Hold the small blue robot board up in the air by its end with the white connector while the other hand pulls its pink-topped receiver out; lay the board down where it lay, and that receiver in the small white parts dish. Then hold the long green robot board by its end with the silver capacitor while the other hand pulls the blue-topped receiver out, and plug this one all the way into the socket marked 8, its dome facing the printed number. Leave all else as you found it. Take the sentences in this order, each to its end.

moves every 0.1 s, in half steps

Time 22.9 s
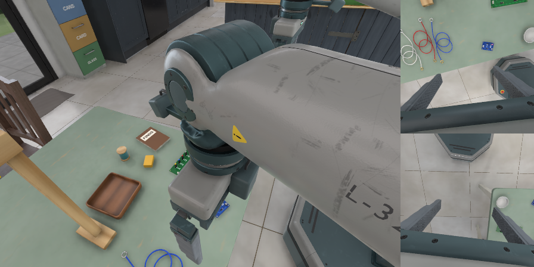C545 R555583388500600500448500415128e605527456 L505587287500600500552500585128e564517225

R503498500500500500460 L503498500500500500460
R494502492498508497460 L503506508500490500460
R482506479493522490460 L502522516500474500460
R472512466489532485460 L502534526500462500465
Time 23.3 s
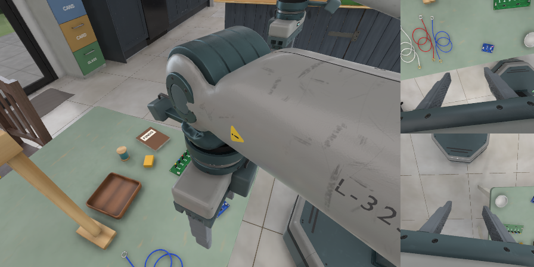C545 R553583386504600497442500419062e604528455 L505590288500600500544500590069e564516226

R467514462487538482460 L501542529500456500500
R466514460485540483500 L501542529500454500500
R466512460485540486500 L504540529501452502500
R468512459483538487500 L502540530501452502500
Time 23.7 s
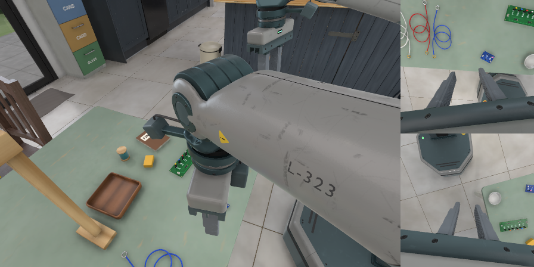C545 R546586379512598487424501435036e599532448 L504597293500600500517500599057e561514231

R468514459482538489500 L502540530501454502500
R467514458480540490500 L501540529500454500500
R465514459480540490500 L501540529500454500500
R466514460481540491500 L502542530500454500500
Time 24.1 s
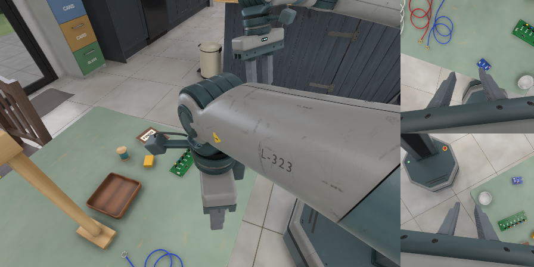C545 R540589372514595472411501455036e596538444 L504605298500600499489501599057e557512236

R466512460480538493500 L502542530501454502500
R466512460478540494500 L502542530501454502500
R466512460476540495500 L502540530501454502500
R468512459478540497500 L502540530501454502500
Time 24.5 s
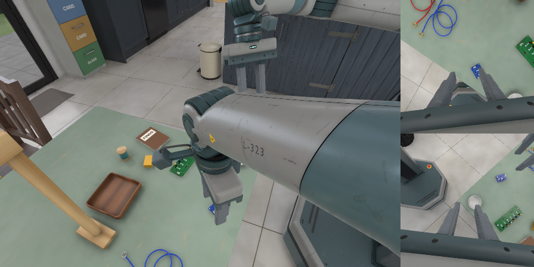C545 R533592365510590458402500478036e595543443 L504613304500600499461501592057e553510242

R466512460479540498500 L501540529501454502500
R466512460479538498500 L501540529500454500500
R466512460477538499500 L501540529500454500500
R475510469481530501500 L500532524500464500500
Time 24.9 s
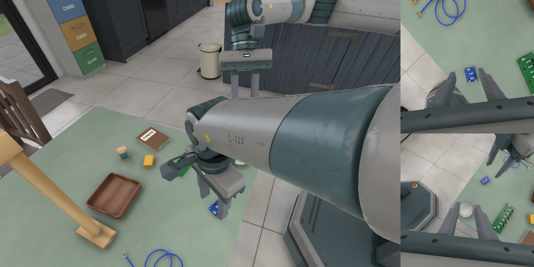C545 R527594358500584445400501501036e595549444 L504621309500600499437501577057e548509250

L501516514501480502500
hold
hold
R503498500500500500500
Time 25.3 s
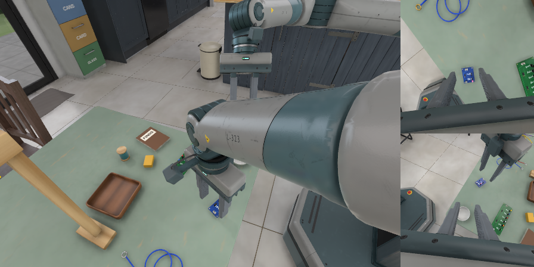C545 R526595356496582443400500506036e595551446 L504622310500600500433500574057e547509252

L504498502500500500500
R503498500
hold
hold
hold
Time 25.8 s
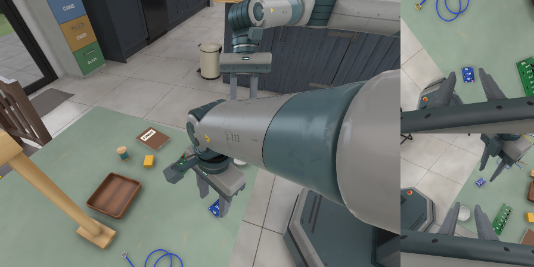C545 R525595356497582443400500506036e595551446 L504622310500600500432500574057e547509252

R506496501 L504494499
hold
R506496501
hold
hold
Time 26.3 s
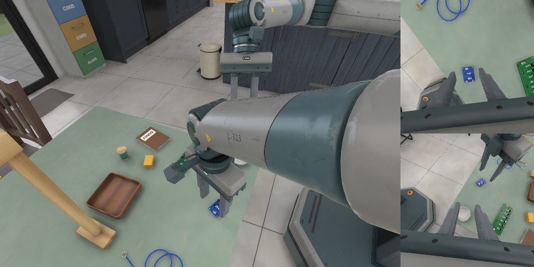C545 R526594356497582443400500506036e595551446 L504622310500600500432500574057e547508252

hold
L501520502
L500540500
L500552500
L500546500
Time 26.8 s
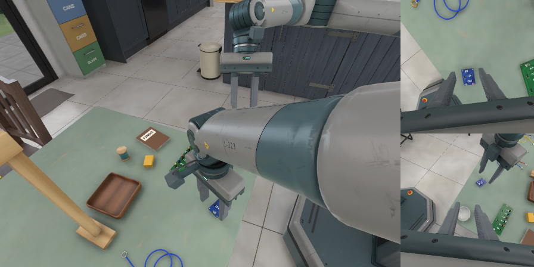C545 R526594356497582443400500506036e595551446 L504628310500600500432501574057e545511254

L503536500
L503526500
L503516500
L503510500
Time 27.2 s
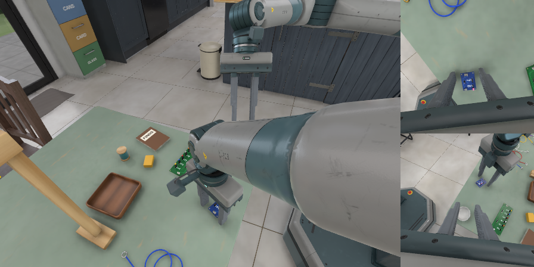C545 R526594356497582443400500506036e595551446 L504633310500600499432501574057e543513255

hold
hold
L503498500
L503498500501500502460
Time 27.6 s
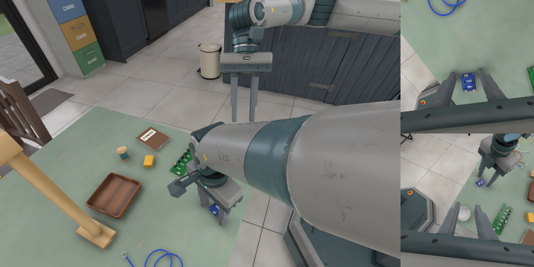C545 R526594356497582443400500506036e595551446 L504634310500600500432500574057e543514255

L503498500500500500460
L503498500500500500460
L503496500500500500490
L503496500500500500490
L503498500500500500490
hold
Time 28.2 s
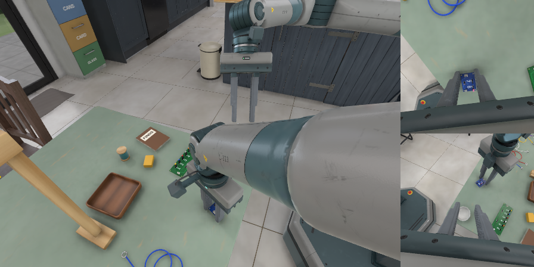C545 R526594356497582443400500506036e595551446 L504634310500600500432500574034e543514255

hold
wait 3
R491502487493514500500 L503482500
R477508472484526502500 L501464502
R467514462478536504500 L500440507502498499500
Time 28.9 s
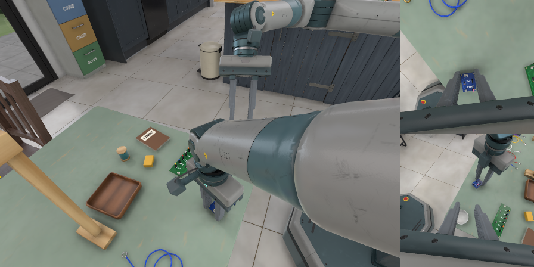C545 R523596353491579439401500515036e595553447 L504631310500600500432500574034e544513255

R464514462478540507500e503528515 L496426518502496499500
R465514459479540508500 L489424543502494499500
R465512459479540508500 L480434564500494497500
R465514459479540508500 L477452574502494496500
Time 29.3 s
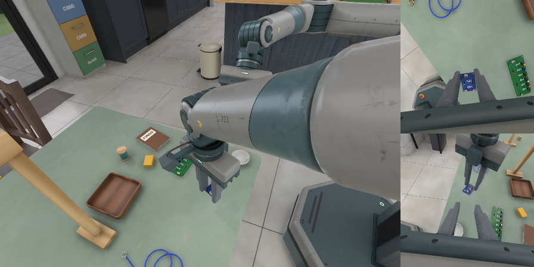C545 R516599346472570434408500539036e597557449 L501619318501600501430500571034e545507257

R463512463478540511500 L480466564
R464514462479540513500 L490480540
R468512459481540514500
R469512458482538513500 L502494506
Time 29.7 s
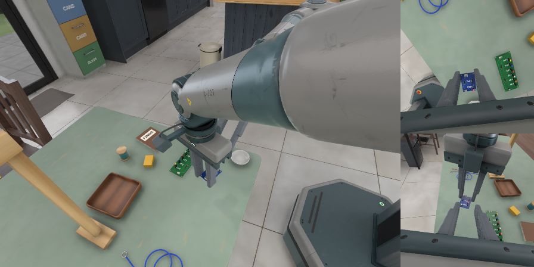C545 R509602339451560436420500560036e596558449 L499616324503600502429501571034e543506264

R472510461482534513500
R480506473487524509500e491528477 L501498502
hold
hold
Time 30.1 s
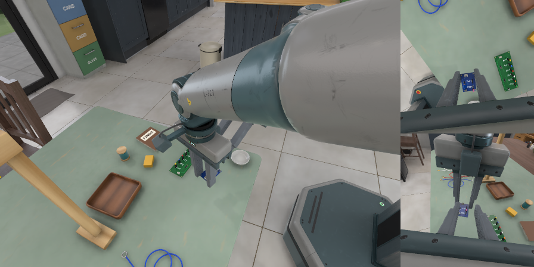C545 R506603335441553439429500570036e595561445 L499616325502600502429500571034e543506264

hold
hold
R496514491500500500480
R488528484
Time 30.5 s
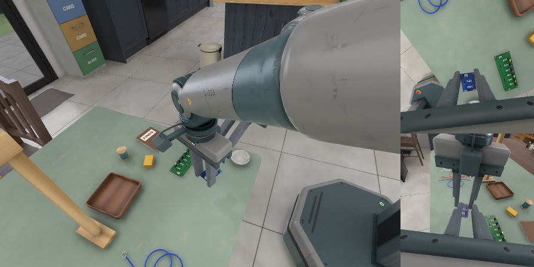C545 R505604334440553439429500570016e595562445 L499616325502600502429500571034e543506264

R486534481
R487528485
R492518489
R495510494
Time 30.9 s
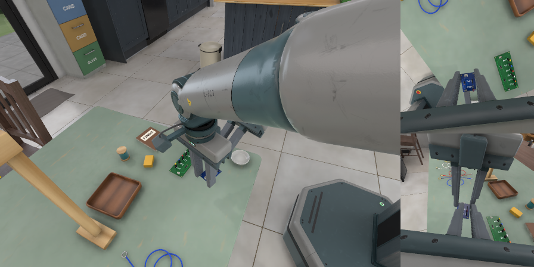C545 R502609331441553439429500570016e593566440 L499616325502600502429500571034e543506264

hold
hold
hold
R503498500500502500484
hold
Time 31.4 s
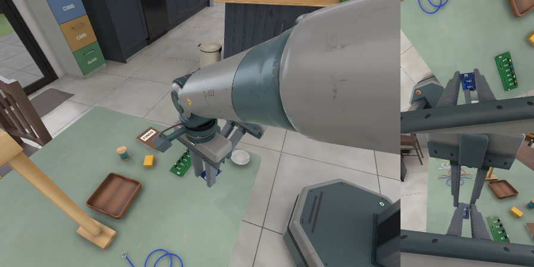C545 R502610331440553440429500570008e593566440 L499616325502600502429500571034e543506264

hold
hold
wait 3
R503494500
R503490500
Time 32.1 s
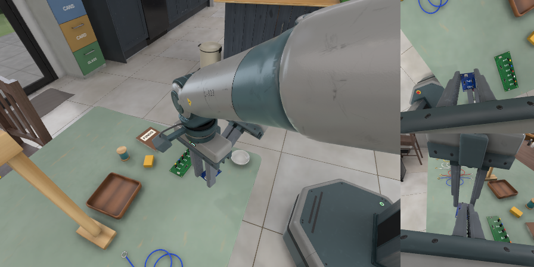C545 R502610331440553440429500571003e593566440 L499616325502600502429500571034e543506264

R503484500
R502482499 L503498500
R502478499
R503476500
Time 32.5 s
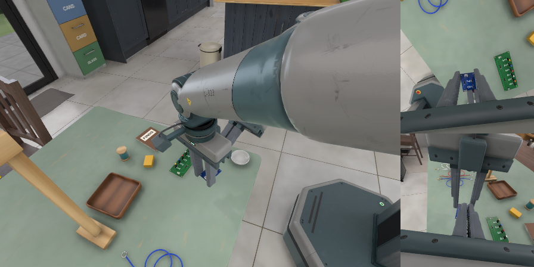C545 R502608331440553440429500571003e593565440 L499616325502600502429500571034e543506264

R503476500
R503478500e498484497
R503484500e499484498
hold
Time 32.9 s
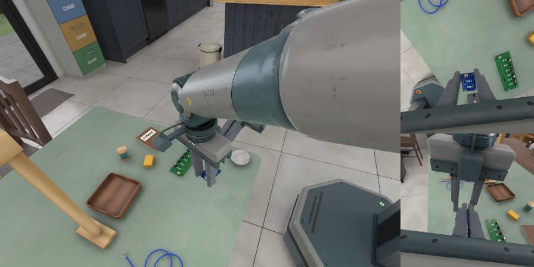C545 R502604331440553440429500571003e593562440 L499616325502600502429500571034e543506264

hold
hold
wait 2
R510492507 L510508476
R519488519502498499500 L519522451498502501500
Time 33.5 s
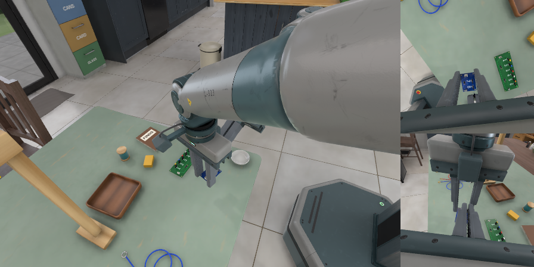C545 R502604331440553440429500571003e593562440 L499616324502600502429500571034e543506264

R532494534503498498500 L527542428498504504500
R546508543506496495500 L531556423497506502500
R562526554509496491500 L525562442497506502500
R570536562510496490500e528486562 L515560467
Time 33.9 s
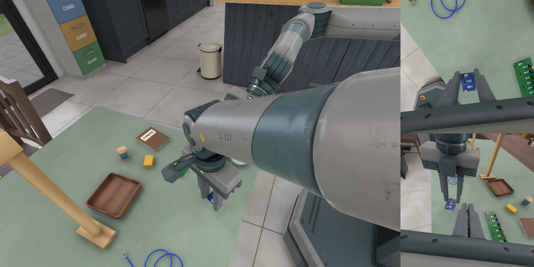C545 R509605338442556441428500570003e596560448 L503625312501600501431500573034e545510254

R578544569512494489500 L508550487e484526505
R581548574513494488500 L505538496
R580544568513494488500 L503522500
R575544562512494489500 L503516500
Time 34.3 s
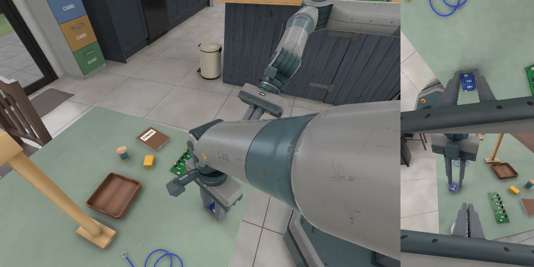C545 R522613350448564443426500568003e602558460 L504633310501600500432501573034e543514255

R561536552510496490500 L502508499
R548528542507496492500 L502502499498500501517
R530516525
R515508511503498498500 L500498503501502502500
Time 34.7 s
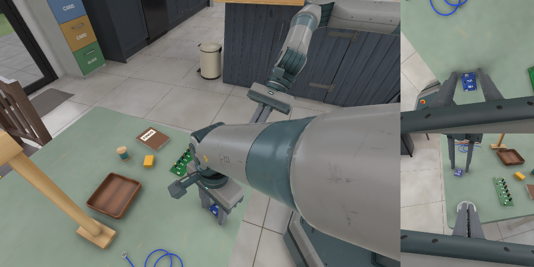C545 R531618358452568445425500566003e607558466 L504634310500600500432500573051e543514255

hold
hold
hold
hold
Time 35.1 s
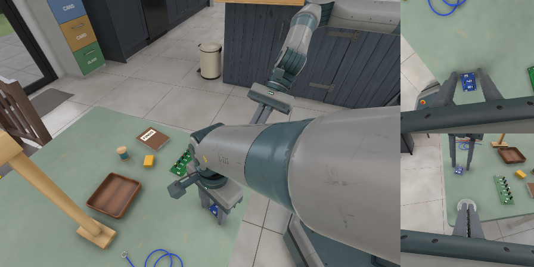C545 R531619358453569446425500566003e607557466 L504634310500600500432500574051e543514255

R487506482 L503482500
R472516468 L503464500
R470530462e472522458 L501440502
R478538474e481530467 L502426499
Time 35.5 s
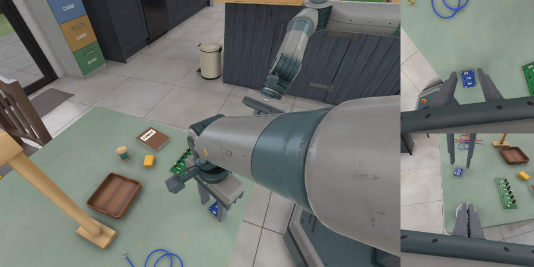C545 R527623353453570446424500565003e604559462 L504628310500600500432500574051e545512253

R491536487e489530481 L503420500e522472489
R498530497e496526491 L504428502e519474491
R503524500e498522494 L504454502
R502512499e499514496
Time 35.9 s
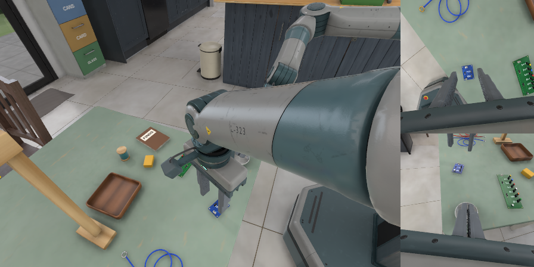C545 R526628352452569446425500566003e603564460 L504617310500600500432500574051e549507251

R502506499e499504498 L502492499
R503502500500502500510
hold
hold
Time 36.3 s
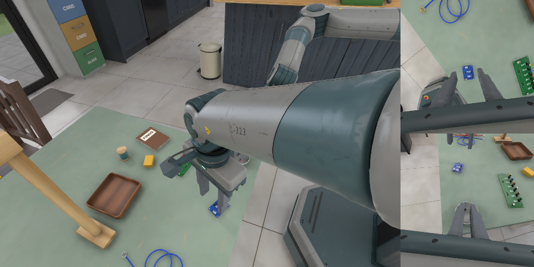C545 R526629352452569446425500566013e603565459 L504617310500600500432500574051e549508250

hold
hold
hold
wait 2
R501498502
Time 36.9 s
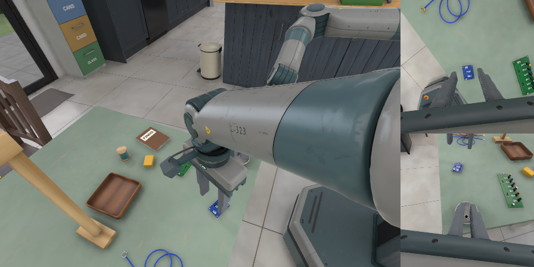C545 R526629352452569446425500566013e603565459 L504617310500600500432500574051e549508251

hold
hold
hold
R503484500 L490498520500496500485
R501468502 L476498542500492500500
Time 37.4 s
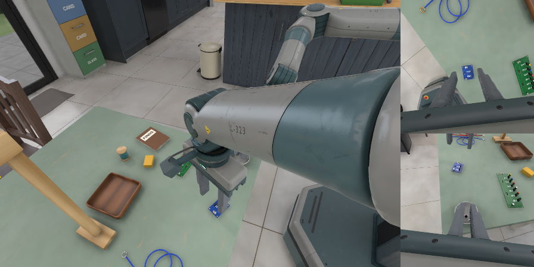C545 R526628352452569446425500566013e603564459 L504617310501600500432500573043e549507251

R491450504498496501500 L460496567500486500500
R475442510498494501540 L450496581500484500500
R444448519498490501540 L444498590501482502500
R417462526497488502540 L442500597501482502500
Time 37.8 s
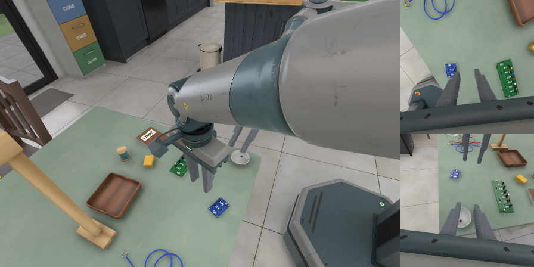C545 R521620354454569444423500564046e602558459 L495617323501600500426501567036e542507266

R398478533497486502525 L440502601501482502500e453526601
R390492536497486502500 L440504601500482503500e452540594
R393500533498486504500 L444512593500482503500e457544591
R402508532496486505500 L449520582501482502500
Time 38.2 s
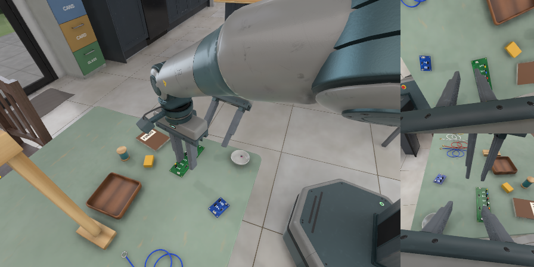C545 R502617360458568439418500557071e598564452 L485618341501600499419501558036e534512283

R420512526498488504500 L460524567501486502500
R439514522497492502500 L471524551502490503500
R464510512 L485516531502494503500
hold
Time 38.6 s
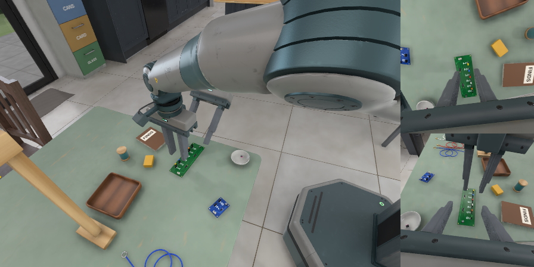C545 R490620364462566435414501552071e594572442 L478623351501600500415501552036e531517294

L500498503
R503498500501500502500
hold
hold
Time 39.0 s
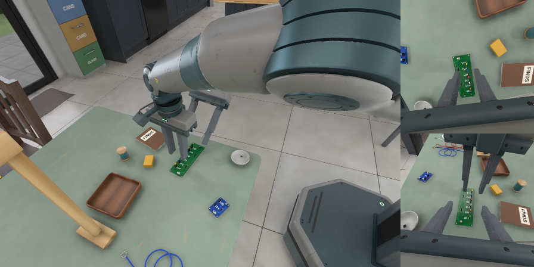C545 R489620364461566435414500552071e594572441 L478623351500600500414500552036e531517295

hold
hold
R504496499
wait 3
R504518502
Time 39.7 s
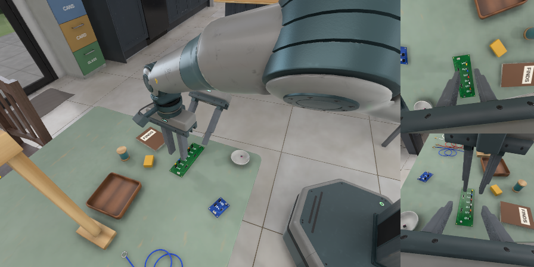C545 R489620364461566435414500551071e594572441 L478623351500600500414500552036e531517295

R506538501
R504550499
R503544500
R503534500
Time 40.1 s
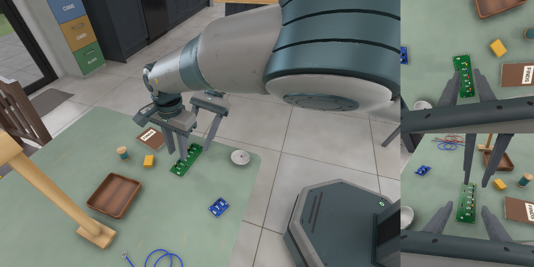C545 R489629364461566435414500551071e595576440 L478623351500600500414500552036e531517295

R503526500
R503516500
R503510500
R504504502
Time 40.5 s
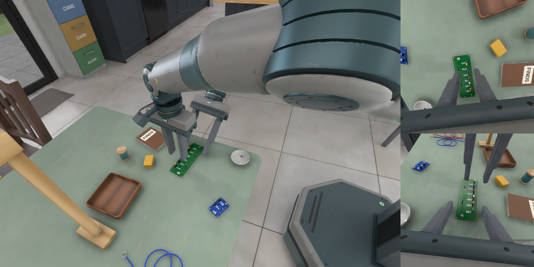C545 R489632364461566435414500551071e595579439 L478623351500600500414500552036e531517295

hold
hold
R503498500500500500460
R503498500500500500460
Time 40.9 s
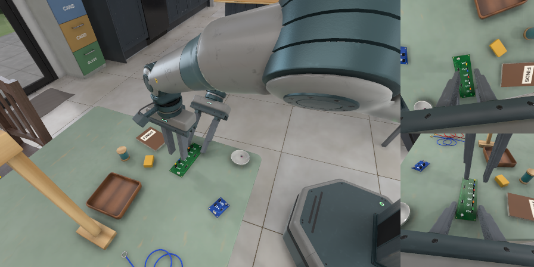C545 R489632364461566435414500551049e595579439 L478623351500600500414500552036e531517295

R504498499500500500460
R504498499501500502490
R503500500500500500490
R503504500500500500490
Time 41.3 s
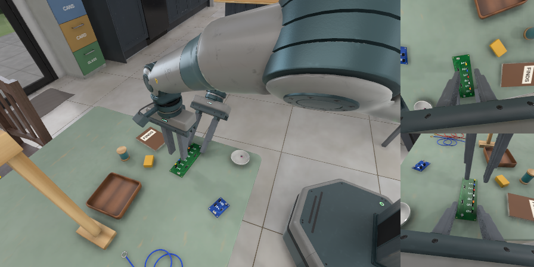C545 R489632364461566435414500551049e595579439 L478623351500600500414500552036e531517295

R503506500
hold
hold
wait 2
L502516499500500500480
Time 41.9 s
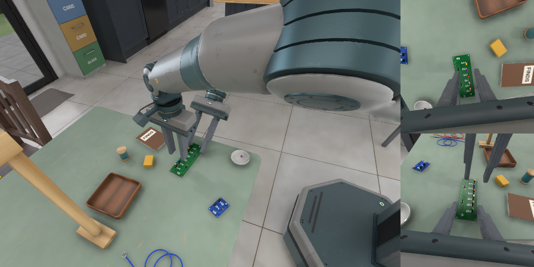C545 R489632364461565435414500551049e595580439 L478623351500600500414500552035e531517295

L502532499
L502540499498498501500
L502532499
L503520500
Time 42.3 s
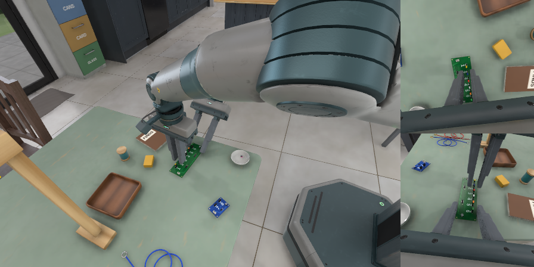C545 R489632364461565435414500551049e595580439 L478629351500600500414500551016e529520296

L503512500500500500500
L501506502
hold
hold
hold
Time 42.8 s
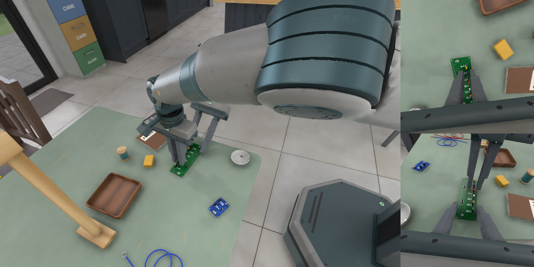C545 R489632364461565435414500551049e595580439 L478631351500600500414500551016e529521296

L503498500500500500484
hold
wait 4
L502494499
L502490499
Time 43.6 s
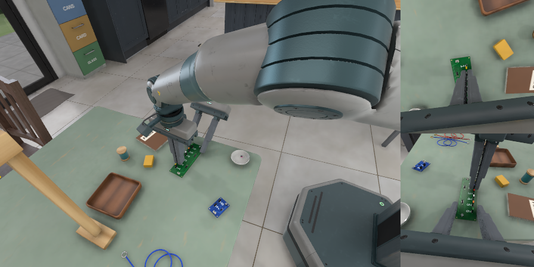C545 R489632364461565435414500551049e595580439 L478631351500600500414500551004e529521296

L503486500
L503482500
L503478500
L503478500
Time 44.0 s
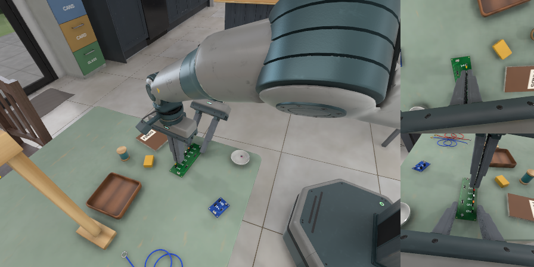C545 R489632364461565435414500551049e595580439 L478628351500600500414500551004e530520296

L503478500
L503478500
hold
L502490499
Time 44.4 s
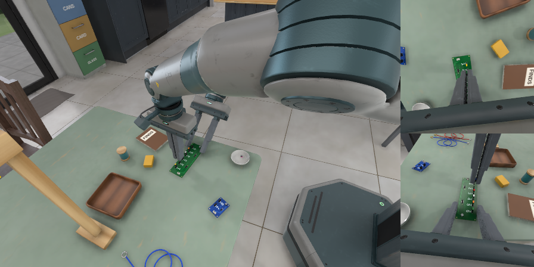C545 R489632364461565435414500551049e595580439 L478625351500600500414500551004e530518295

hold
hold
L501498502
L503498500
R503502500 L510494490
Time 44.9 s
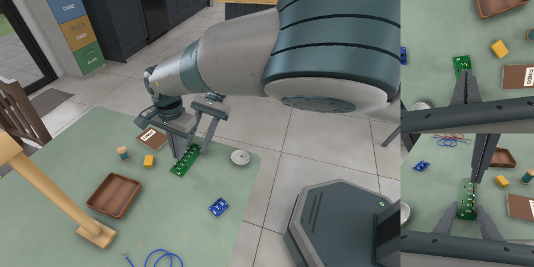C545 R489632364461565435414500551049e595580439 L478625351500600500414500551004e530518295

R503498500 L520490473
L530484453
R503498500502500499517 L540478439500502500500
L551474421500506500500
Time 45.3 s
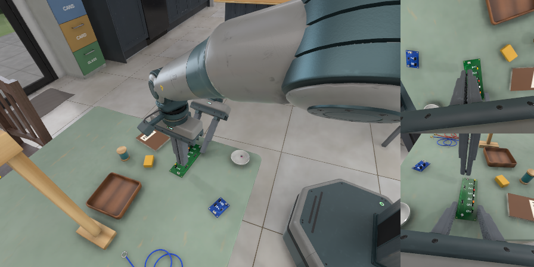C545 R489632364461566435414500551064e595579439 L483622342499600500414499551004e532514287

L558472410499512498500
L564476401499520498500
R503494500 L564482398499528498500
R503480500 L561494401499530498500
